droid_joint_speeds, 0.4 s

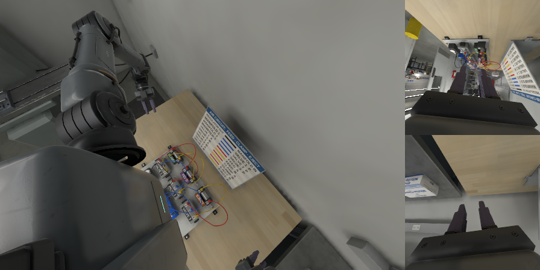R joints -49 22 -5 130 7 -38 4, 299 -276 216, 68 1 -73, -18 97 -16, 31. L joints 18 88 -93 67 -42 71 -32, 67 567 222, -7 -80 -60, 100 -9 0, 31. Torso joints 737. Base. Head 68 69. Camera 181 52 964, 14 34 -93, 93 -37 0

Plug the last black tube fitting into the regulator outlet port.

[0.00, 0.00, 0.00, 0.00, 0.00, 0.00, 0.00, 0.67, 0.25, -0.12, -0.20, -0.30, -0.48, 0.12, -0.44, 0.67, 0.000, 0.000, 0.000, 0.000, 0.00, 0.00]
